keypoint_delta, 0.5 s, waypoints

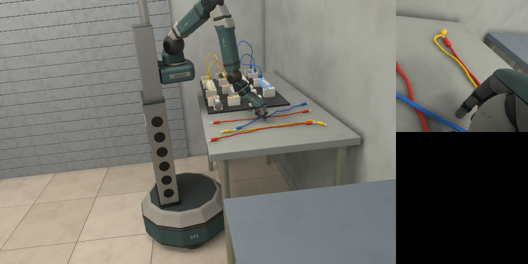R 257 552 1420, 22 96 15, 53 2 -85, 12, tips 15 28 124, 15 67 126, 6 43 74. Base. Camera 1371, -4 39 92, 100 10 0

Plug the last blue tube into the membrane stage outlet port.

R506480503501500496497500504t500500499i500499500m499500500
